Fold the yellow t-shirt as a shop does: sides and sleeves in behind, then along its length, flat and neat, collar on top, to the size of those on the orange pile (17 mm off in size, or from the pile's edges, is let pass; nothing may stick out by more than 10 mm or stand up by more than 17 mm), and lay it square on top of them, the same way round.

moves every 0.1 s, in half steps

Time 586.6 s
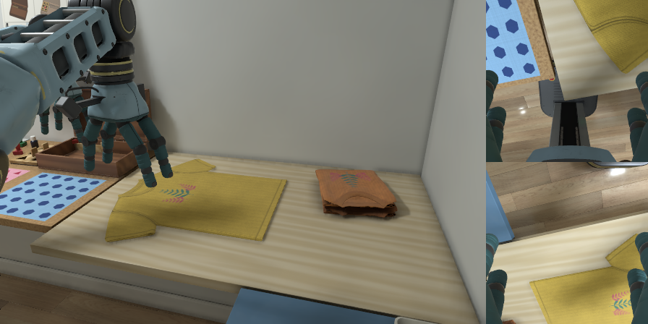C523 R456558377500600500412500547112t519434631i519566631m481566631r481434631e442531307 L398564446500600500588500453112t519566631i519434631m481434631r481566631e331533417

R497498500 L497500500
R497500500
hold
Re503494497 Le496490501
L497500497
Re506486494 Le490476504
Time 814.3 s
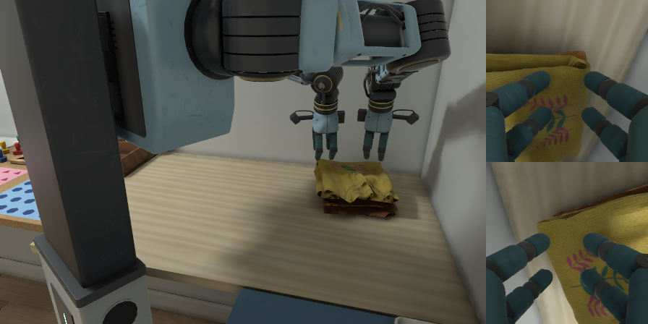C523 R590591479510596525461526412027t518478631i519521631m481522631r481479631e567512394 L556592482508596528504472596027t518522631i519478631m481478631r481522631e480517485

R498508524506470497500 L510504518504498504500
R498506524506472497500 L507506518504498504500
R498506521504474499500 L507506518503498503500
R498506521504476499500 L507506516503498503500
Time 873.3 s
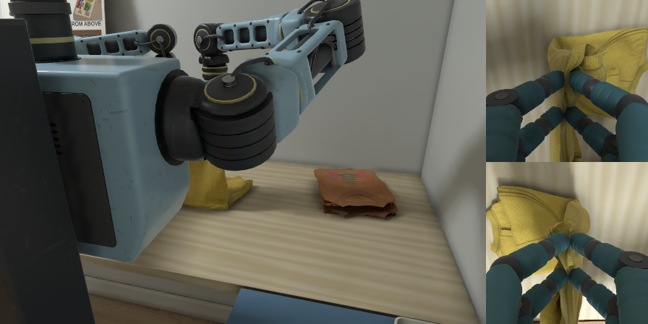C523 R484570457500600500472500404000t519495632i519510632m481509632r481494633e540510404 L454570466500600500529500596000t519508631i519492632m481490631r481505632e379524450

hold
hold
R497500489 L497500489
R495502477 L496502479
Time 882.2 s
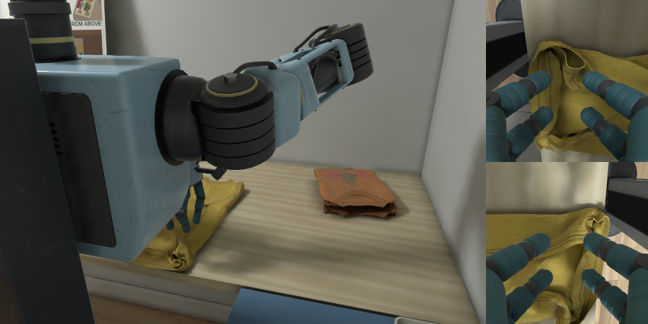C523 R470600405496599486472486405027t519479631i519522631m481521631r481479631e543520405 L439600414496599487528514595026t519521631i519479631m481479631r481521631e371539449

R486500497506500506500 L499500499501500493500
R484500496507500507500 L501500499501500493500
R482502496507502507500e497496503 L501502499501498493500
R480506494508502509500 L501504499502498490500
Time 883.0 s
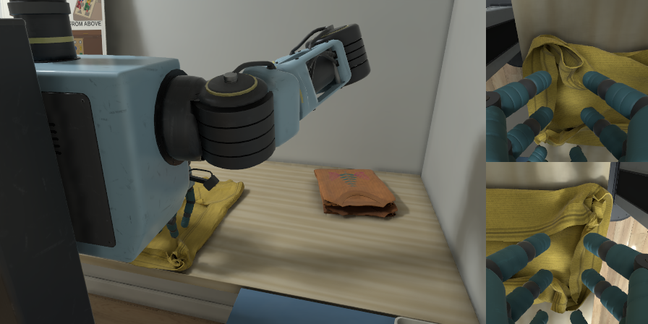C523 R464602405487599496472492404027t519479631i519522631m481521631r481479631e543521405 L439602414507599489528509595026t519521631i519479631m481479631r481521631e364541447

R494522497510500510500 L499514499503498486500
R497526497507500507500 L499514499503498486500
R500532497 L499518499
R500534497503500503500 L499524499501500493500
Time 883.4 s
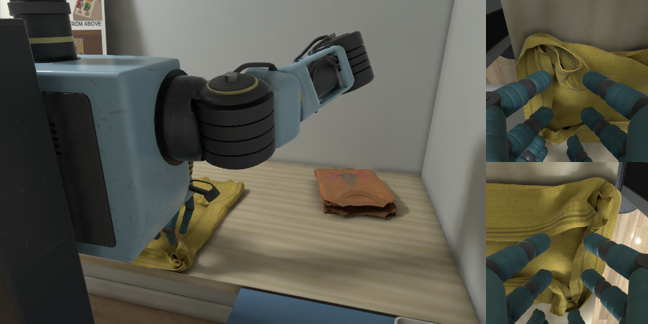C523 R462607404481598501472495404027t519479631i519522631m481521631r481479631e544524405 L439605415516598490528505596026t519521631i519479631m481479631r481521631e359543445

R500534497503500503500 L500526497501500496500
R501532499e499514504 L500526497501500496500
R501528499 L499522499
R500522497501500501500 L499518499500500497500
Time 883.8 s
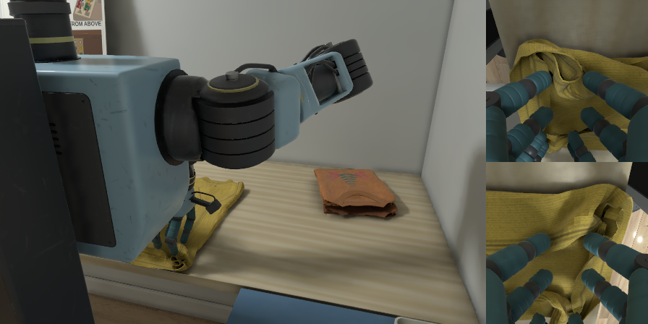C523 R463613405479598502472496404027t519479631i519522631m481521631r481479631e543527406 L439609414518598491528504596026t519521631i519479631m481479631r481521631e358545444

R500514497 L499512499
R500506497
hold
hold
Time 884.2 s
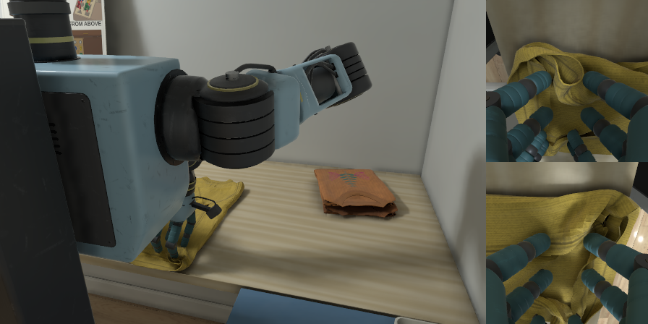C523 R463614404479598502472496404027t519479631i519522631m481521631r481479631e543529406 L439611414519598491528504596026t519521631i519479631m481479631r481521631e357546444

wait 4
R501500499t500505500i500495500m500495500r500504500 L503498497t500495500i500505500m500505500r500495500
R501502499 L506498497
Rt500505500i500495500r500504500 L506500497t500495500i500505500m500505500
Rt500505500i500495500m500495500r500504500 L504500496t500495500i500505500m500505500r500495500
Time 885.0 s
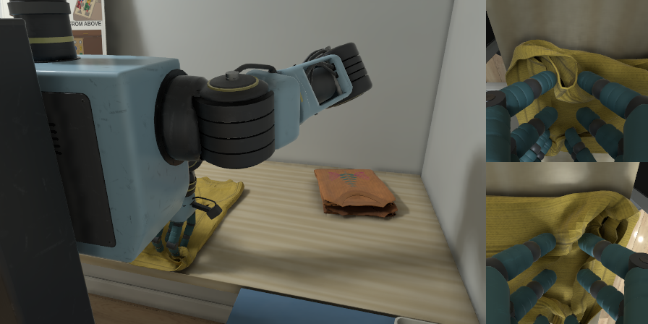C523 R463615404479598502472496404017t519484631i519517631m481517631r481483631e543529406 L440611414519598491529504596015t519515631i519484631m481484631r481516631e358546444

Rt500505500i500495500r500504500 Lt500495500i500505500m500505500r500495500
R500500497t500505500i500495500m500495500r500504500 L500500497t500495500i500505500m500505500
Rt500505500i500495500m500495500r500504500 Lt500495500i500505500m500505500r500495500
Rt500505500i500495500m500495500r500504500 Lt500495500i500505500m500505500r500495500
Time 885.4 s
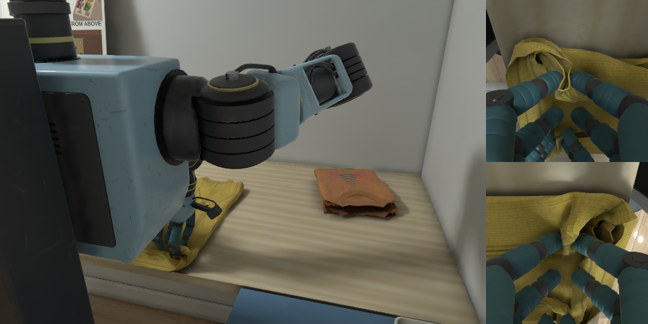C523 R463615404479598502472496404006t519489631i519511631m481511631r481487631e543529406 L440611414519598491528504596003t519509631i519490631m481490631r481511631e359546444

Rt500505500i500495500m500495500r500504500 Lt500495500i500505500m500505500r500495500
Rt500506500i500494500m500495500r500504500 Lt500494500i500505500m500505500r500495500
Rt500506499i500494499m500495500r500504500 Lt500493499i500506499m500505500r500495500
Rt500505499i500493499m500495500r500504500 Lt500493499i500508499m500506500r500495500
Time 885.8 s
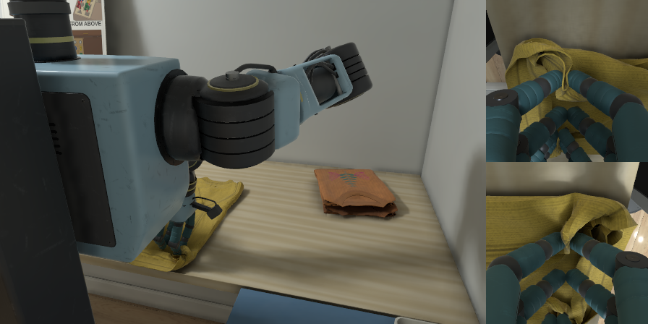C523 R463615404479598502472496404001t519492632i519509632m481506631r481491631e543529406 L440611414519598491528504596000t519507633i519490633m481494632r481507632e359546444

Rt500502499i500497499m500495500r500504500 Lt500497498i500503498m500506499r500494499
Rm500495500r500505500 Lt500495498i500506498m500504499r500496499
Rr500506500 Lt500483491i500523488m500521488r500480489
Rm500495499r500507499 Lt500473484i500538475m500535474r500465475
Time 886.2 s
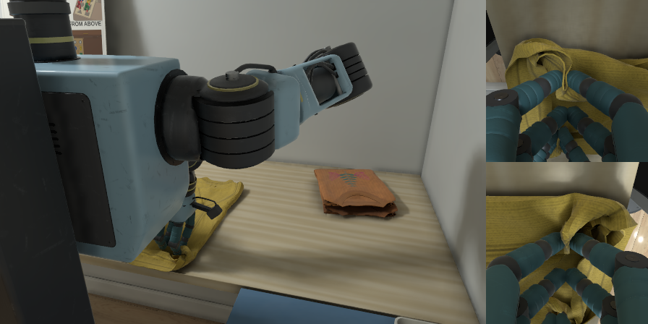C523 R463615404479598502472496404001t519492632i519509632m481505633r481492633e543529406 L440611414519598491528504596000t519506633i519490633m481495632r481506632e359546444

Rt500503498i500496498m500496498 Lt500466476i500546461m500543461r500458462
Rt500515493i500480490m500479488r500520489 Lm500542462r500458463
Rt500525485i500465476m500464473r500534475
Rt500532478i500457464m500456460r500542462 Lr500459464
Rm500457461
hold
Rr500541464
hold
R500502497 L501500499
Re499498501 Le504492501
Re497496503 Le503486500
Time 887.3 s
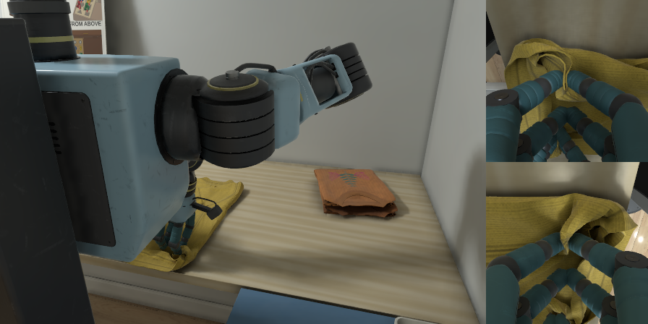C523 R463615404479598502472496404000t519493632i519507632m481504632r481495632e543529406 L440611414519598491528504596000t519506632i519491633m481496632r481505631e359546444

Re494492506 L499500499e504480499
Re494490506 L500502497e503482497
R500502500e493488507 Le503480497
Re491486506 Le504478496
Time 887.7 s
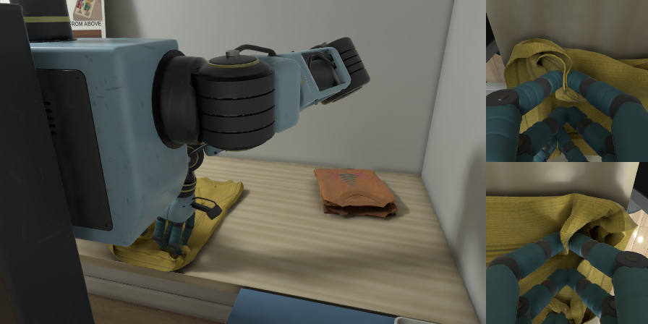C523 R463615404479598502472496404000t519493632i519507632m481504632r481495632e542527407 L440611414519598491528504596000t519506632i519491633m481496632r481505631e359543444

Re491484506 Le504474496
Re491484506 Le504472496
Re490486504 Le504472496
Re491486503 L499498499e504472496
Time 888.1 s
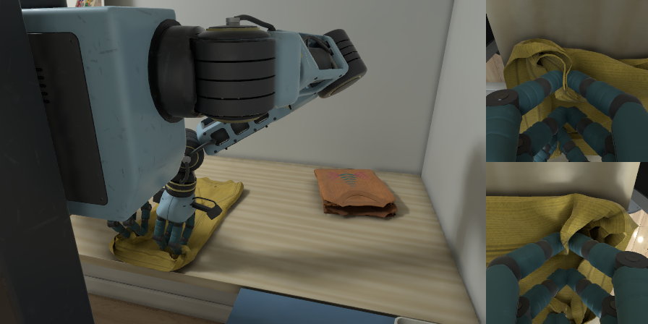C523 R463615404479598502472496404000t519493632i519508632m481504632r481495632e541524408 L440611414519598491528504596000t519506632i519491633m481496632r481505631e360538443

Re493486501 Le504474496
R500500497e493488501 Le504478496
Re494490500 Le504482496
Re496492499 L501498499e503486497
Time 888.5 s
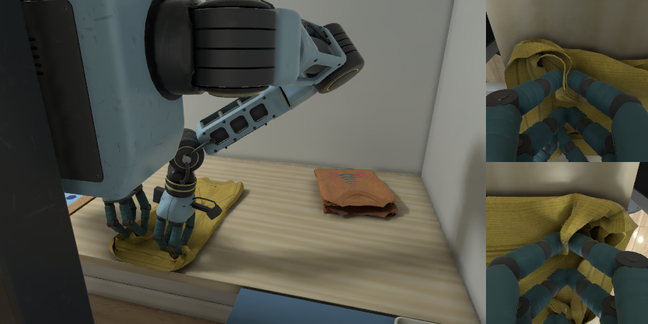C523 R463615404479598502472496404000t519493632i519507632m481504632r481495632e539522408 L440611414519598490528504596000t519506632i519491633m481496632r481505631e361534443

Le503490497
hold
L499498499
hold
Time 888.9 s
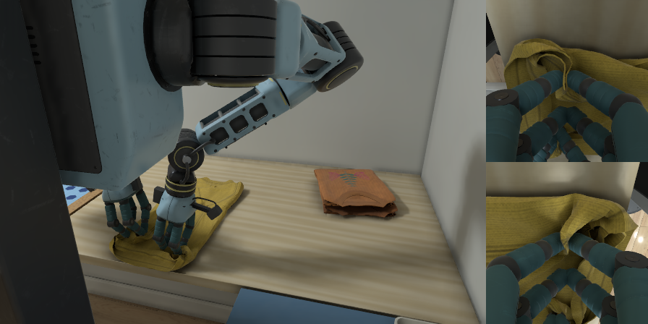C523 R463615404479598502472496404000t519493632i519507631m481504632r481495632e539521408 L440611414519598491528504596000t519506632i519491633m481496632r481505631e361533442

hold
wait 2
R501492499501502501500 L500494497
R504486499 L499486496503500500500
R507474496 L493478493
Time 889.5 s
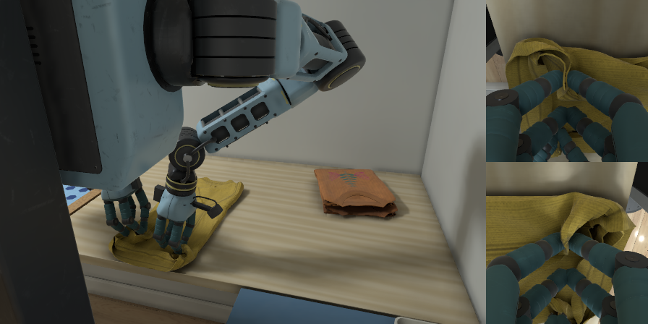C523 R463614404479598503471497404000t519493632i519507632m481504632r481495632e540521408 L440610414519598491528503596000t519506632i519491633m481496632r481505631e361533442

R511468492 L489474489
R514462489 L482472481
R517464489 L479474479
R513474490 L485480484
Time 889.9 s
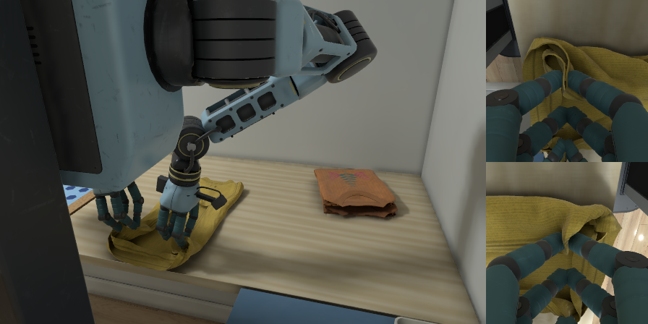C523 R466607403478598503471497404000t519493632i519507632m481504632r481495632e543517406 L437605411519598492528502596000t519506632i519491633m481496632r481505631e358531442

L493490490
hold
hold
hold
hold
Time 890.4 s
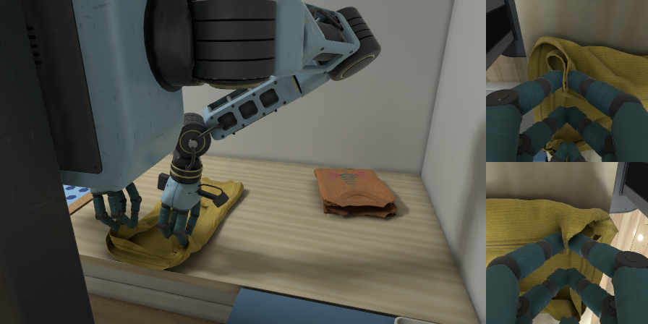C523 R466607403479598503471497404000t519493632i519507632m481504632r481495632e544516405 L437604411519598492528503596000t519506632i519491633m481496632r481505631e357531441

hold
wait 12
R501496499500500497500e494492506 L496498496499500501500
R506494497499500496500e496490504 L493496493500500503500
R507492496499500496500e497488503 L489494489500500506500
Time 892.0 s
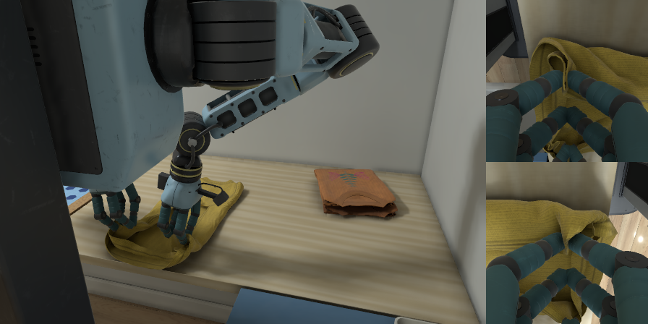C523 R467606402480598503471497404000t519493632i519507632m481504632r481495632e544515406 L436604410518598491528503596000t519506632i519491633m481496632r481505631e357531441

R507492496497500494500e496488504 L487494487500500506500
R510492496497500494500e497486503 L486494483499500507500
R513492496496500493500 L483496483500500508500
R516492496496500493500 L480496483500500511500
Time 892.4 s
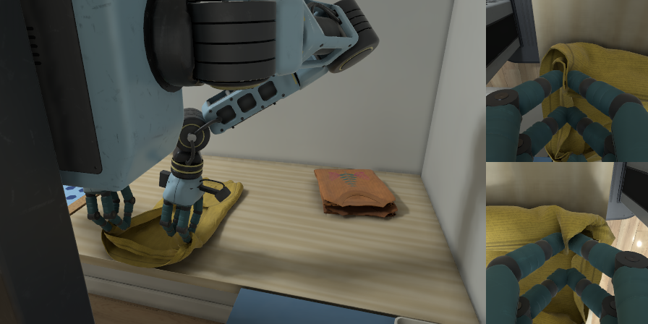C523 R468605402483599501471496404000t519493632i519507632m481504632r481495632e544512406 L433603408514599491528505596000t519506632i519491633m481496632r481505631e357530442

R517494495496500490500 L478498483500500511500
R520496495496500490500 L475500486500500511500
R523498495496500490500 L472502486498500510500
R527502496496500493500 L469506488498500510500
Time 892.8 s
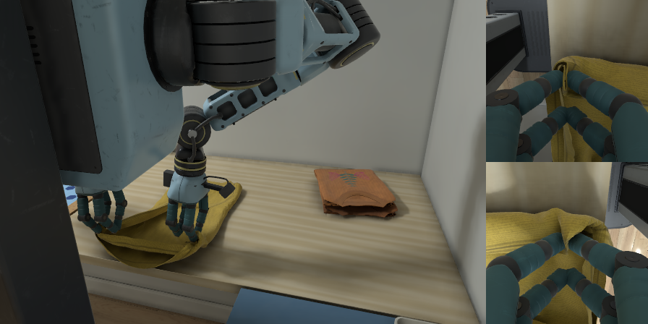C523 R472604401489599498471495404000t519493632i519507632m481504632r481495632e544511406 L428603406508599491528507596000t519506632i519491633m481496632r481505631e357531441

R530506496496498493500e516500487 L465508490498502510500
R531510495496498493500e516510485 L465512493498502510500
R531514495494500491500e520518483 L466514494498502510500e487494496
R527514496497500491500e517520483 L469516494e489494494
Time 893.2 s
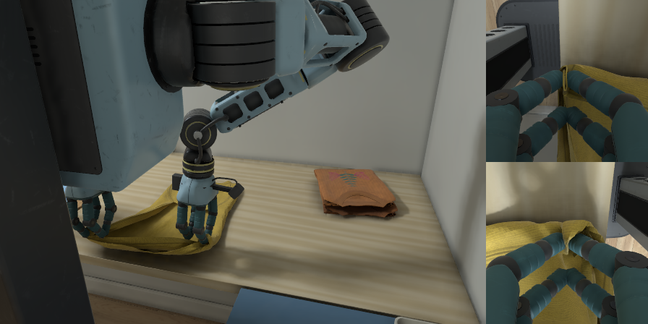C523 R478606401493600495471493404000t519493632i519507632m481504632r481495632e547512403 L422606405502599490528509596000t519506632i519491633m481496632r481505631e355530440

R525514497499500493500e516518485 L473514495499500507500
R520514497499500493500e513520487 L477514494499500507500
R518514499e514518486 L480514497
R514512497499500496500e510520487 L483514497500500506500
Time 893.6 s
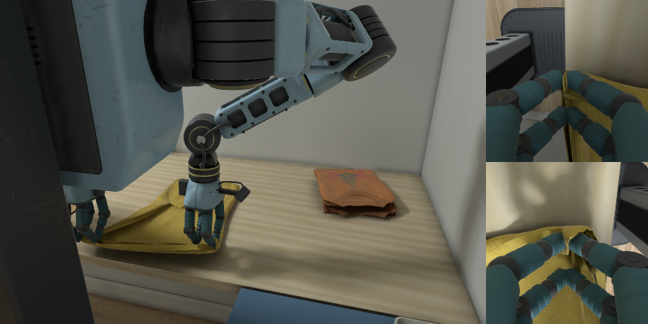C523 R481609401496600494471493405000t519493631i519507631m481504632r481495632e549515401 L418608404499599489528511595000t519506632i519491633m481496632r481505631e353530439

R513512499e511518486 L486514497
R510510499e510516487 L489512497
R510510499500500497500e510518487 L490512498500500503500
hold
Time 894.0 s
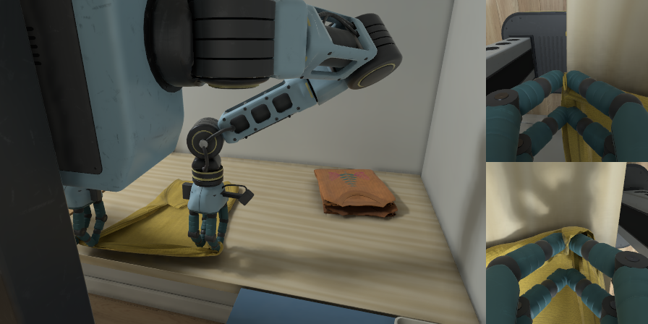C523 R483611401497600494471493405000t519493631i519507631m481504632r481495632e551518398 L417610404497599489528511595000t519506632i519491633m481496632r481505631e352530439

hold
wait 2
R499500496 L499500496499500501500
R497500491 L497500494497502503500
R497500489497500500500 L497500491496502504500
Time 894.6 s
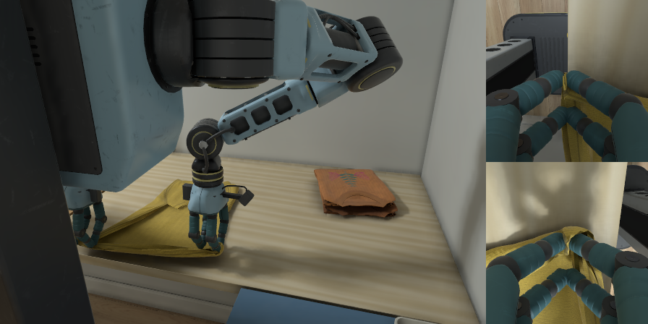C523 R483611401498600494471494405000t519493631i519507631m481504632r481495632e551519398 L416611404496599489527512595000t519506632i519491633m481496632r481505631e353531439

R496500487 L499502490497502506500
R494502486496500501500 L499502487496500507500
R493502484496498501500 L499504484496500507500
R493504482496498501500 L499504482494500508500
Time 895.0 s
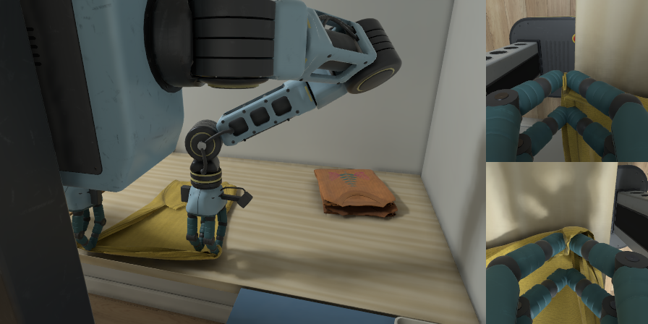C523 R483611399498600492471492405000t519493631i519507631m481504632r481495632e551520398 L416611403493599486528515595000t519506632i519491633m481496632r481505631e355532440

R493504482496500501500 L497504480494502508500
R495504480496500501500 L497504480491502508500
R495504480496500501500 L499506482493502507500
R495504483496500501500 L499506482493500507500
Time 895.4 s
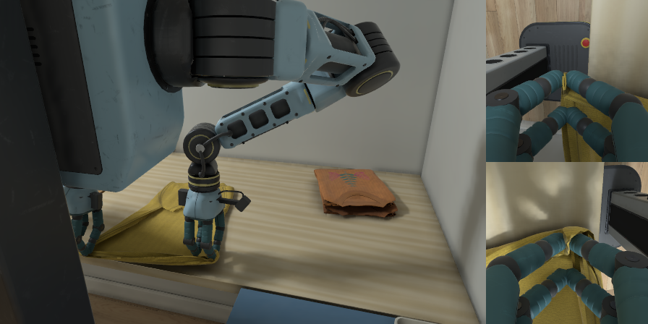C523 R481612395497599489471489405000t519493631i519507632m481504632r481495632e550521398 L416612399487598482528521594000t519506632i519491633m481496632r481505631e358534441

R494504486 L500506483494500506500
R497504489497500500500 L500504486496500504500
R497502491 L500504489496500504500
L500502492
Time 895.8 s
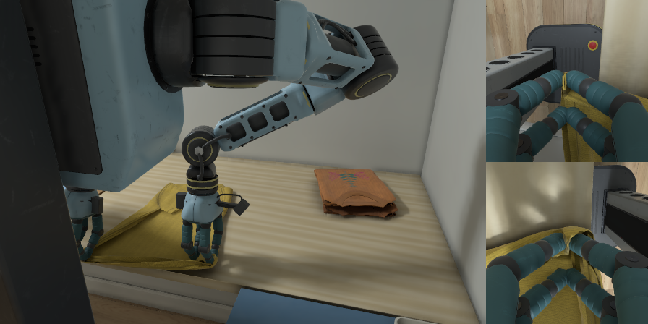C523 R481613393496599488471487405000t519493631i519507632m481504632r481495632e550522398 L416613397485597479527525593000t519506632i519491633m481496632r481505631e360535441

R499500496
R500500497
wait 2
R500500497 L497502497
R500500494499500501500 L497504494
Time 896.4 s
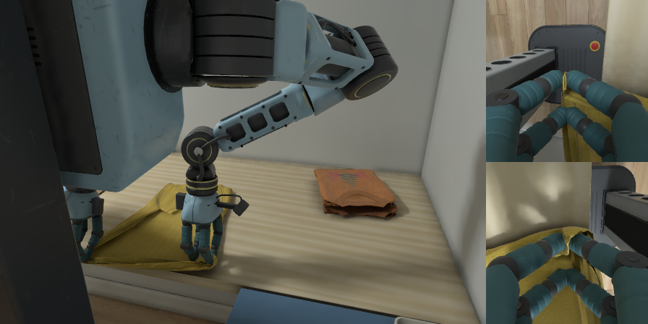C523 R480613393496599487471487405000t519493631i519507632m481504632r481495632e550523398 L416613396484596478527525593000t519506632i519491633m481496632r481505631e360536441

R497502491 L497508494497500500500
R497502489 L497510491
R497504486497500500500 L497514491496500501500
R496504484 L497518491496500501500
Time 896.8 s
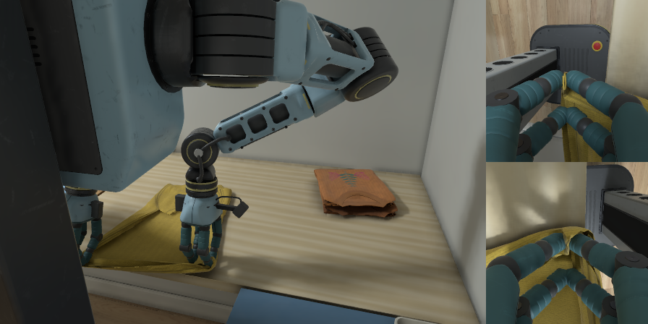C523 R480613392496599487472486405000t519493631i519507632m481504632r481495632e550523398 L415615396484596477527527593000t519506632i519491633m481496632r481505631e360537440

R496506484497500500500 L499520493
R496506484 L497520494
R497506486497500500500 L499518496
R496504487 L499516496
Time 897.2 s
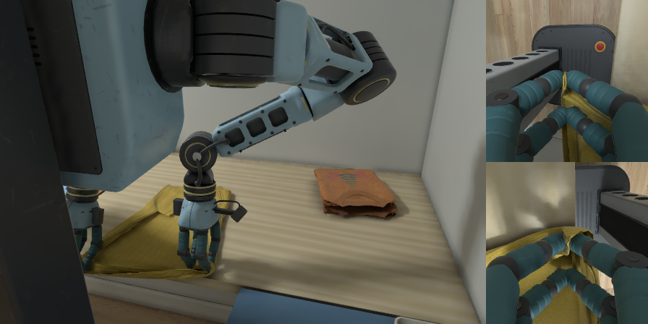C523 R479614390495599485471484405000t519493631i519507632m481504632r481495632e549525398 L415618395483595475527529592000t519506632i519491633m481496632r481505631e361538440

R497504489 L499512496
R497504491499500501500t500531479i500458465m500458462r500540465 L499510496t500467476i500545462m500541463
Rt500522486i500468477m500468475r500530477e506508492 L499506499t500477485i500535475m500531476r500470477
Rt500502496i500492493m500494493r500506493 L499504499t500498495i500511492m500506493r500494493
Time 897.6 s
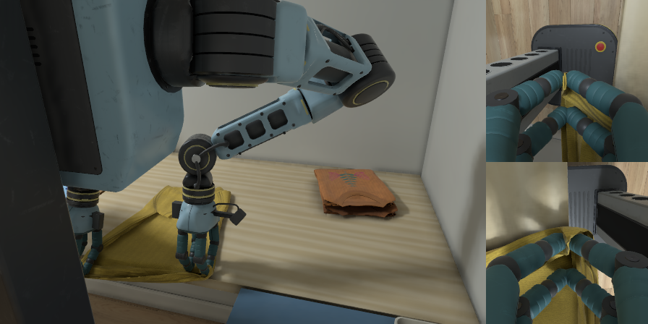C523 R479615388495599484471483406000t519493631i519508632m481504632r481495632e549526398 L415620394483595475527529592000t519506632i519491633m481496632r481505631e361539440

R501500496t500488499i500511499m500514498r500487499 Lt500513499i500491498m500486499r500513499
Rt500486500i500515500m500517500r500485500 L497502500t500515499i500487499m500484500r500516500
R503498494t500486501i500517501 L496500501t500515500i500484500r500517501
R503498494t500495501i500508501 L494498503t500507500i500492501r500516502
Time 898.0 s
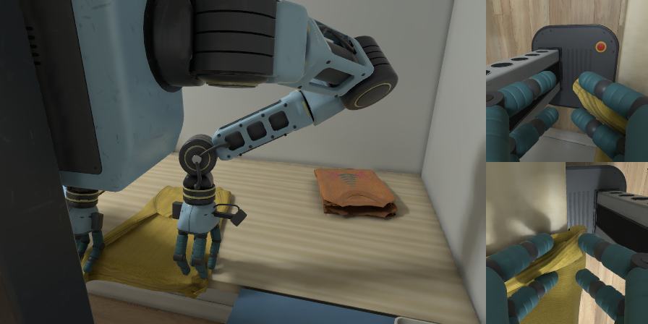C523 R479615387495599484472483406024t519479631i519519631m481518631r481482631e550526397 L415620394483595475527528592022t519519630i519481631m481483631r481513629e361539439

R506496494i500502500 L493498507500500500500i500498500r500515502
R509494494e514504483 L491498508t500503501r500514502
R511490494t500501500i500499500e519504476 L487492510i500501500m500499500r500514502
R514486494e523502472 L483486511t500502501r500514503
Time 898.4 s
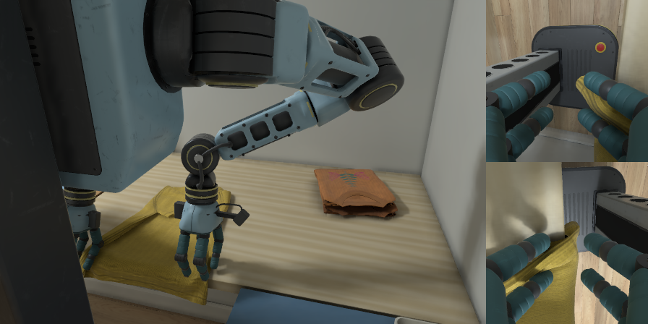C523 R480614387495599484472483406027t519478631i519522631m481521631r481479631e552527395 L414620394484596475527528592027t519521630i519478631m481480631r481518629e359538439

R514478497e521492476 L483476511r500514503
R513470499 L484464513t500499500
R507460504 L491450514t500498500
R503456511 L500440517r500505501
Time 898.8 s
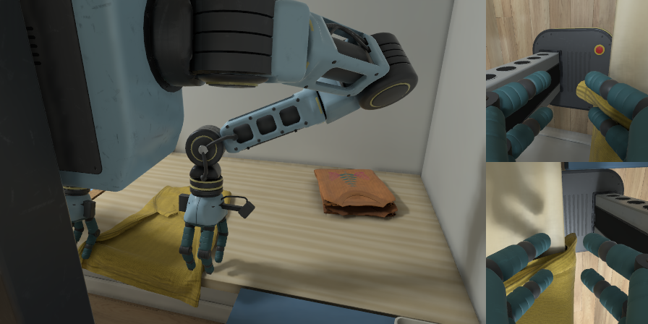C523 R483610387495599484471483406026t519479631i519521631m481521631r481479631e555525391 L411615396484596475527528592028t519523631i519479631m481479631r481528632e355534439

R498452521 L513436521r500497500e498466513
R494454528 L522438526r500491499e510466518
R496468521 L518454519r500491499
R497484511 L511476511r500493499
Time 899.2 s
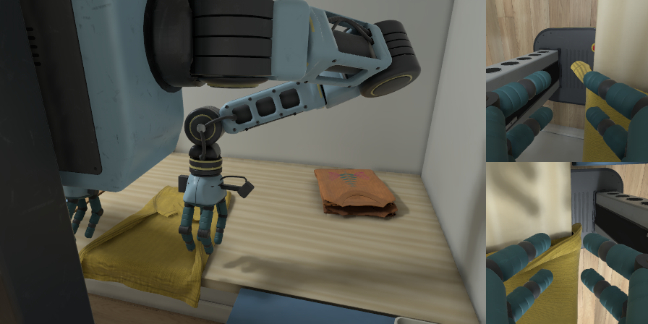C523 R482602391495599484472483406026t519479631i519521631m481521631r481479631e556520392 L414603401484596475527528592026t519521631i519479631m481479631r481525632e355528441

hold
R499498499
hold
hold
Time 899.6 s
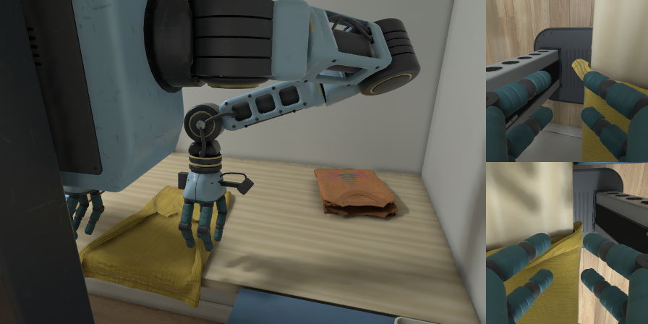C523 R482601391495599484472483406026t519479631i519521631m481521631r481479631e556520392 L414603401483595475527529592026t519521631i519479631m481479631r481521631e355528441

hold
hold
hold
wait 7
R500498508501500499500 L503496509501500499500
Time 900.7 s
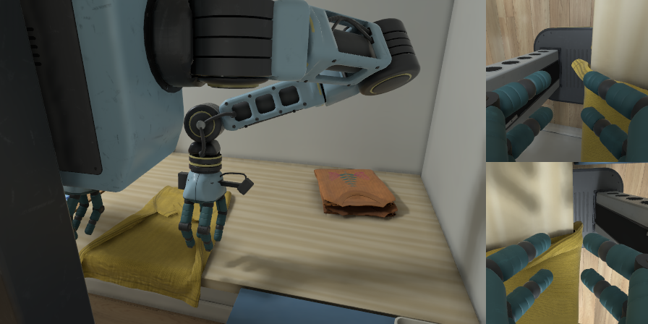C523 R482601391495599484472483406026t519479631i519521631m481521631r481479631e556520392 L414603401483595475527529592026t519521631i519479631m481479631r481521631e355528441

R500496520504500499500 L508494520503500497500
R500494531 L512492530506500497500
R500492534506500500500 L514490534507500496500
R501492538507500499500 L515490536507500496500
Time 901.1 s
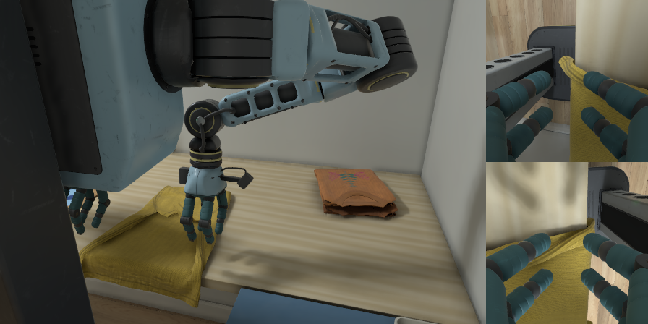C523 R482600397495599486471485405026t519479631i519521631m481521631r481479631e555519393 L416601407485596478527525593026t519521631i519479631m481479631r481521631e355526442

R501492541507500499500 L517490540509500494500
R500492545509500497500 L518490544510500496500
R498494549509500497500e489488517 L519490548511500494500
R498494555509500497500e487488518 L522490554511500494500
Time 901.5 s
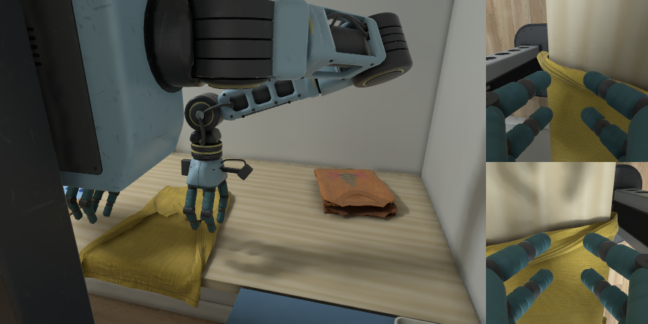C523 R483599405497600491471490405026t519479631i519521631m481521631r481479631e554518395 L419600415488598483528519594026t519521631i519479631m481479631r481521631e355524442

R499494559509500497500e487486518 L526490558513500493500
R499494565511500497500 L529492564514500492500
R498494569511500497500 L532492570514498492500
R496494576514500497500 L532494575516498490500
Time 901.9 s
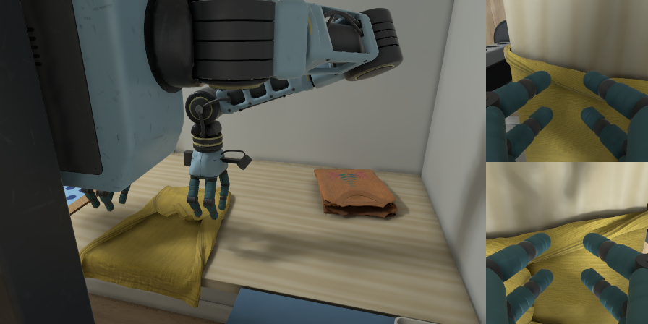C523 R482598417499600496471496404026t519479631i519521631m481521631r481479631e552516398 L425598426493599491528511595026t519521631i519479631m481479631r481521631e356522443

R498496581513500496500 L535494578517498492500e515486510
R498496583514500497500 L537494581518500490500e520486512
R498498586516500496500 L540496584518500490500
R495498589516500496500 L540496587518500490500
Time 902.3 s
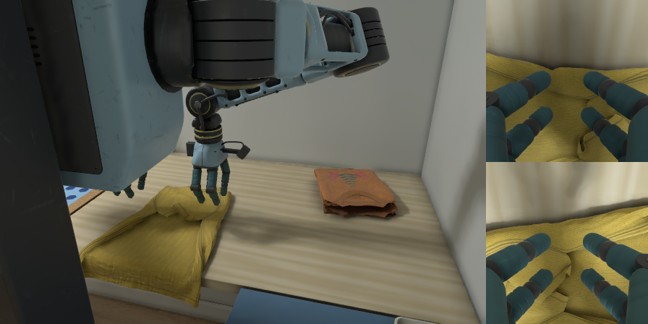C523 R482598432501600504471504404026t519479631i519521631m481521631r481479631e548515402 L432598441498600501528500596026t519521631i519479631m481479631r481521631e359520445

R493500590517500495500 L540498587518500490500
R491502596517500495500e463498531 L542500588520500492500
R491506599518500496500e460500531 L546504590520500492500
R489510600518500496500 L549506592518500493500
